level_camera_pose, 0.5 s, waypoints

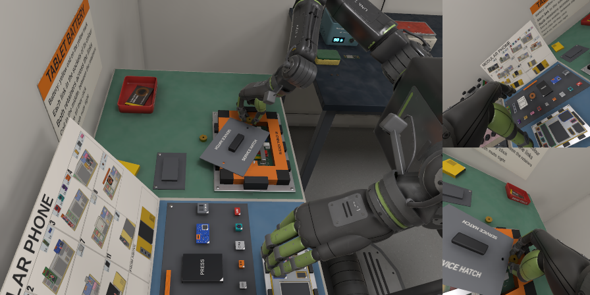R 126 667 751, 1 100 -1, -81 1 58, 13, tips 15 32 124, 24 59 125, 6 60 125, -9 40 61, -21 39 55. L 158 462 244, 0 100 0, 100 0 3, 96, tips 15 12 123, 21 -106 124, 4 -106 125, -13 -107 122, -28 -104 102. Base. Camera 710, 5 73 69, 100 -7 0
R531667438501600499419501558013t500500500i500500500m500500500r500500500l500500500 L540615311500600500600500503096t500500500i500500500m500500500r500500500l500500500 B500500500

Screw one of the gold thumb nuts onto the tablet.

R531667438500600499406500466000t502518494i498491497m500491496r500500497l500501498
